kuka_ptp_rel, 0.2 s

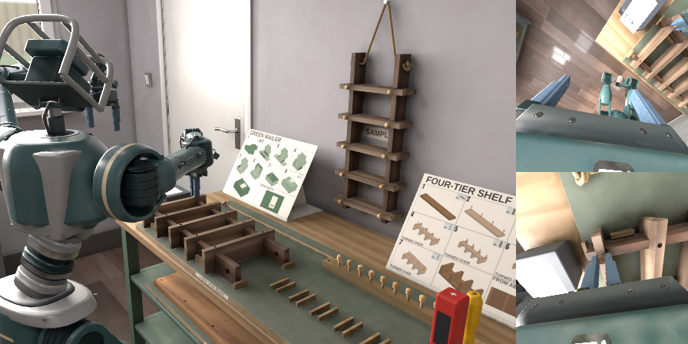R joints 90 -6 -95 37 -86 87 67, 588 14 99, 1 -1 -100, -41 -91 0, 12. L joints 149 46 -125 98 -51 97 -138, 406 254 356, 0 0 -100, 0 -100 0, 110. Torso joints 349. Base. Camera -692 -939 643, 84 46 -28, 48 -88 0

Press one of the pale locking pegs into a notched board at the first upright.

R: PTP_REL {A1 0.92, A2 1.31, A3 0.19, A4 2.80, A5 0.02, A6 0.18, A7 1.49}
R: GRIP(28.2)
L: PTP_REL {A1 0.29, A2 0.18, A3 0.05, A4 0.33, A5 0.05, A6 0.07, A7 0.20}
